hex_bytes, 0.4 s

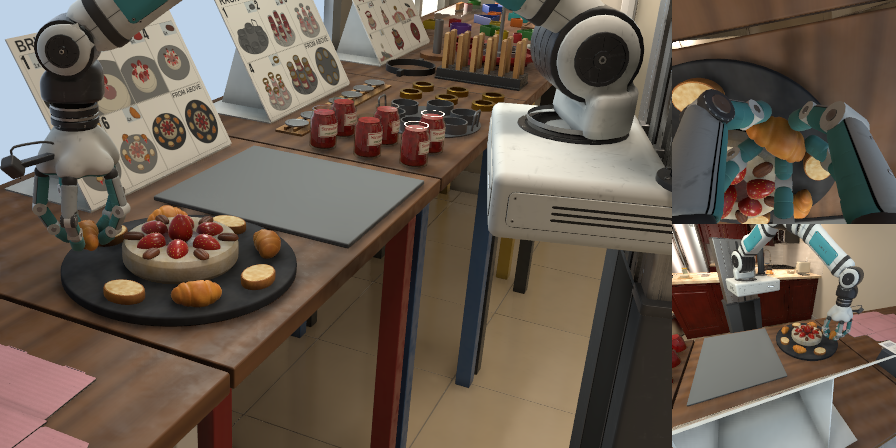R -319 479 1038, 0 100 0, -2 0 100, 43, tips 0 -32 146, 20 -7 145, 17 23 146, -17 23 146, -27 -9 146. Camera 1413, 2 40 92, 100 -4 0

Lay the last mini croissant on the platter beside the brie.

7EE80C970800800800D1D800800800800800800800800800800800800800800800
